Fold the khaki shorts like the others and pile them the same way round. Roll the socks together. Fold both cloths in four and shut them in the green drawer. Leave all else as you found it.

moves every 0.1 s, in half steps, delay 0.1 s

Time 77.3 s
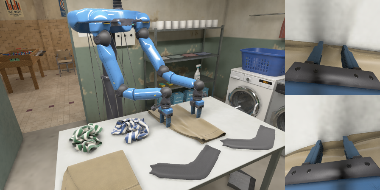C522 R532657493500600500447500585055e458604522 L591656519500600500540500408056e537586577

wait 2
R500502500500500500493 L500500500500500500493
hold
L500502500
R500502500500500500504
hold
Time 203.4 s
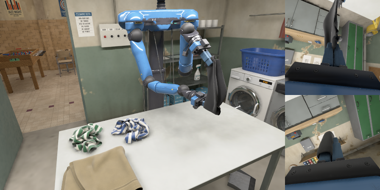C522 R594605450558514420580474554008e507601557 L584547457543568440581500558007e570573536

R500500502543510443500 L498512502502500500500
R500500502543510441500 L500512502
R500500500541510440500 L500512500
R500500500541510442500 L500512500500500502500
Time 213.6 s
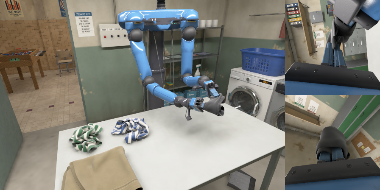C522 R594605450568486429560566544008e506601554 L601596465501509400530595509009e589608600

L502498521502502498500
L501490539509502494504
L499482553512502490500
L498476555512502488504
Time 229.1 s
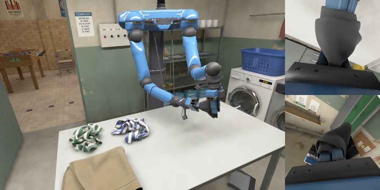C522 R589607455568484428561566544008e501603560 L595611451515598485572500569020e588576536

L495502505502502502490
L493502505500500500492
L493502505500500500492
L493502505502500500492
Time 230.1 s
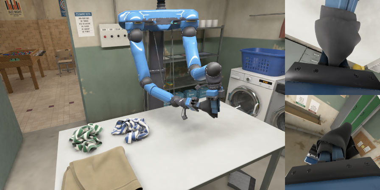C522 R589607455568484428561566544008e501603560 L595611451514598485572500569015e588576536

R502496498
R502496498500500500500
R500496498
R500496498
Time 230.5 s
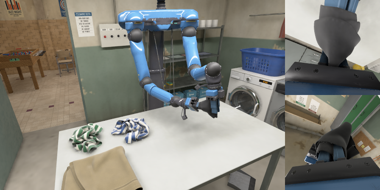C522 R589607456568484429561566543012e501603560 L595611451514598486572500569015e588576536

R498496502
R495498503
R493498505
R490498508
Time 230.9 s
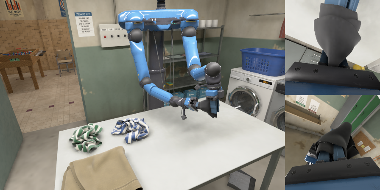C522 R588607457568484429561566543012e500604561 L595611451514598486572500569015e588576536

R488500512
R485502514498502500500
R483502515
R485504514
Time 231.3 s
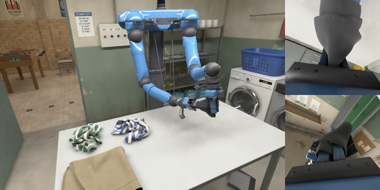C522 R586607459568483428561566543013e498605564 L594612451514598486572500569014e587576536

R490504508
hold
R495502503
hold
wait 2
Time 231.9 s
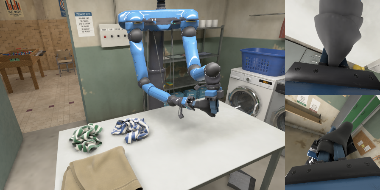C522 R585607460568483428561566542013e497605565 L594612451514598486572499569014e587577536

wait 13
R500502500492502509500
R503502496482506519500
R503502496477506524500
R503500496477506526500
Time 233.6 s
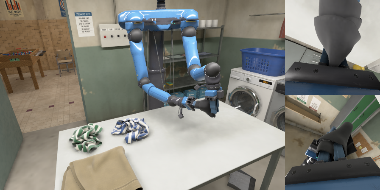C522 R585607460568483428557573537013e498605565 L594612451514598486572499569014e587576536

R505498495475506526500
R507498495475506524500
R505498495475506524500
R505498495475506526504
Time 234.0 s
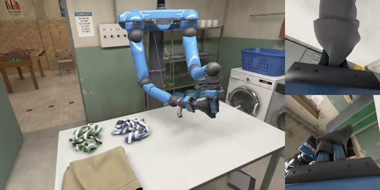C522 R586607459568483428542588519014e499605563 L595611451514598486572500569014e588576536

R505498497477506526500
R502498498477506526505
R502498498475506526500
R503498496475506524500
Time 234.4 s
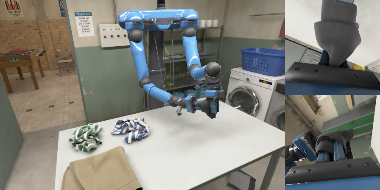C522 R587607458568484428524597500014e499604563 L595611451514598486572500569014e588576536

R502498498480504523500
R502498500482504519500
R502498500490502510500
hold
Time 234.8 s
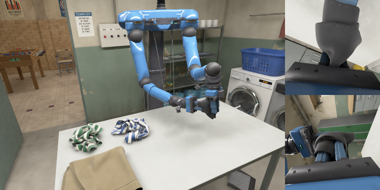C522 R587607457568484428506598483018e499604562 L595611451514598486572500569014e588576536

hold
R500498500500500500500
hold
R502500500
hold
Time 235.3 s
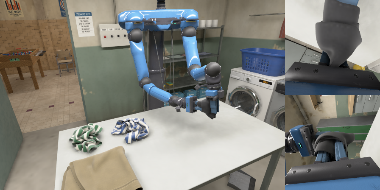C522 R587607457568484428505598482018e499604562 L595611451514598486572500569014e588576536

hold
R500498502498500502497
R499498504493500505500
R497500506493502507500
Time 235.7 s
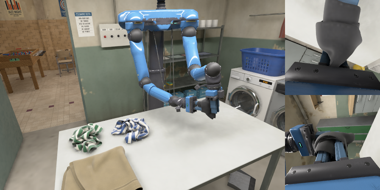C522 R587607458568483429504598481017e499604562 L595611451514598486572500569014e588576536

R495502505495502507500
R493502507493502507500
R490500510490502508500
R490500512490502510500
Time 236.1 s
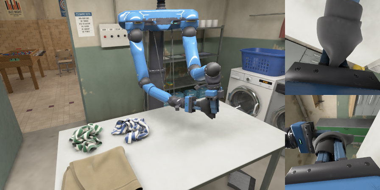C522 R586607459568483428498597475015e498605564 L595611451514598486572500569014e588576536

R490502510490502510500
R490502510490502508500
R490502512490502508500
R490502512490504508500
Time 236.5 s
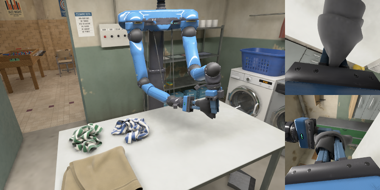C522 R584607461568483429490594468015e496606566 L595611451514598486572500569014e588576536

R490502510492504509500
R493500507495500505500
R497498504498500502500
R500500500
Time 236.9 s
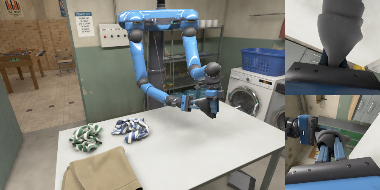C522 R582608463568483428485592463015e494606569 L595611451514598486572500569014e588576536

hold
hold
hold
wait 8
R495500505498500502500
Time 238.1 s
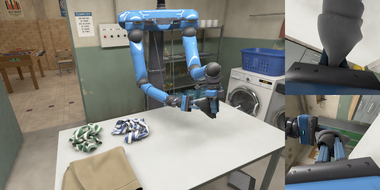C522 R582608463567483428485592464015e495606569 L595611451514598486572500569014e588576536

R492500511495502505500
R490502512493502507500
R488502512493502507500
R485502514495502507500
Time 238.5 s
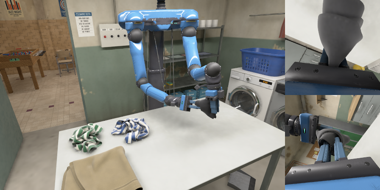C522 R580608465567483428481590461015e493607570 L595611451514598486572500569014e588576536

R487502516495502505500
R485502516493502505500
R485502516493502507500
R485502518495502507500
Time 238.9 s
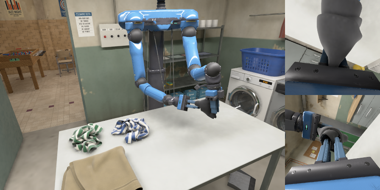C522 R577609468567482428476587457015e490607574 L595611451514598486572500569014e588576536

R485502518495502507500
R483502517495502507500
R483504517495502505500
R483502517493502505500
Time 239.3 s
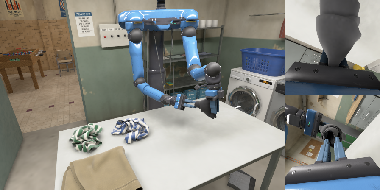C522 R574610472567483428471584454015e487608578 L595611451514598486572500569014e588576536

R485502516493502507500
R492502509
hold
hold
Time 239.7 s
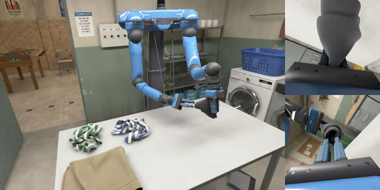C522 R571610475567483427467580451015e485608581 L595611451514598486572500569014e588576536

hold
hold
hold
hold
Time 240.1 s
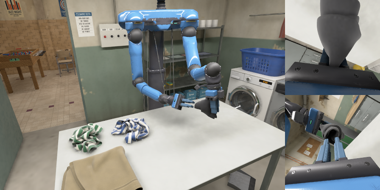C522 R571610475567483427467580451015e485608581 L595611451514598486572500569013e588576536

hold
hold
hold
hold
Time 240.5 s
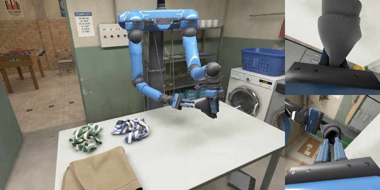C522 R571610475567483427467581451015e485608581 L595611451514598486572500569013e588576536

hold
hold
hold
hold
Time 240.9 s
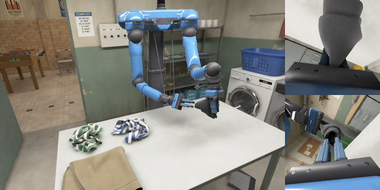C522 R571610475567483427467581451015e485608581 L595611451514598486572500569013e588576536

hold
hold
hold
hold
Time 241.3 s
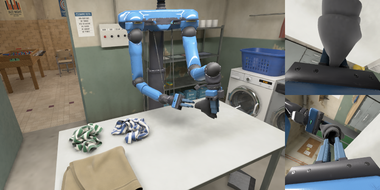C522 R571610475567483427467581451015e485608581 L595611451514598486572500569013e588576536

hold
hold
hold
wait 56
R502500502492500511500 L517502505498498498500
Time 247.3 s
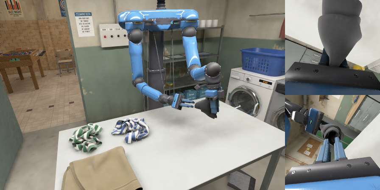C522 R571610475567483427467581451015e485608581 L595611451514598486572500569013e588576536

R504502503484500522500 L535506510496494497500
R504502501479500525500 L544508514496494497500
R501500496479502525503 L552508515497494495500
R495498493480504523500 L558512516499492496500
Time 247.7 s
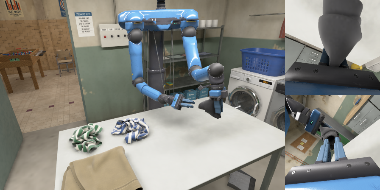C522 R571611475569485429455568442015e485608581 L603613453516597484570500571013e590579539

R492496488480504523504 L562512517499492496500
R491496484479504525500 L566512518497494495500
R487494481479506525503 L568512520496494497500
R482494478480506523500 L569512521496492497500
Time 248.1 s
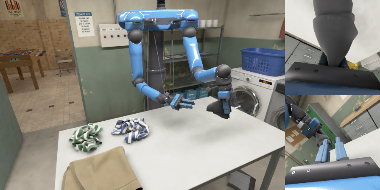C522 R570610472569486429442548434022e485608580 L617616457520597483566499575013e595583542

R480492476480508523500 L571514521497492495500
R476492473481510525500 L569516521497494495500
R474490473481510525503 L568516520497494495500
R471490470481510525500 L564516518497494495500
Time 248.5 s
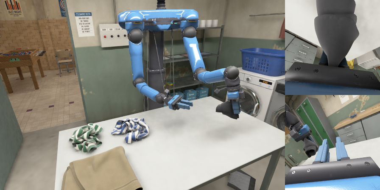C522 R565609466567488427431526433025e486608579 L633619462523596482562500578013e601586547

R469490470481510525500 L562516517497492495500
R465490467481510525500 L556518516499492496500
R463490467481512525503 L552520513497494495500
R461490467483512525500 L547522512497494495500
